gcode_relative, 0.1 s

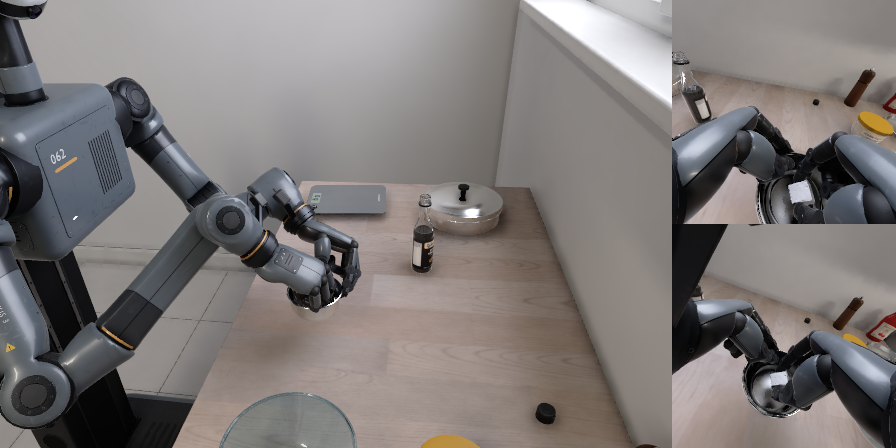R 551 -87 111, 6 28 -96, 98 -21 0, 6, tips 16 31 124, 25 63 125, 6 44 70, -13 41 62. L 593 -58 113, 17 -68 -72, -94 -34 10, 0, tips 17 -37 123, 24 -51 125, 6 -50 124, -13 -42 57. Camera 715 -751 660, -15 85 -51, 99 15 -4

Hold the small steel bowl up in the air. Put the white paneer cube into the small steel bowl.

T1 G91 G1 X0.2 Y0.0 Z-1.2 A0.0 B0.0 C0.0 S0.0
T2 M100 (thumb) -0.2 -0.1 -0.9
